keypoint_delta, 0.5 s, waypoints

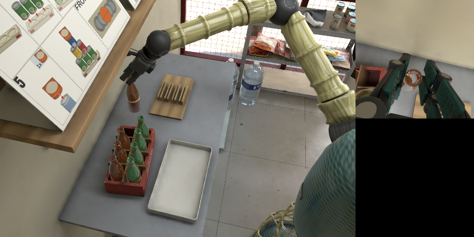R -191 867 926, -56 81 17, 29 0 96, 27. Camera 1167, 0 77 63, 100 0 0

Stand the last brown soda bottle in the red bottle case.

R482479381505500514486500463
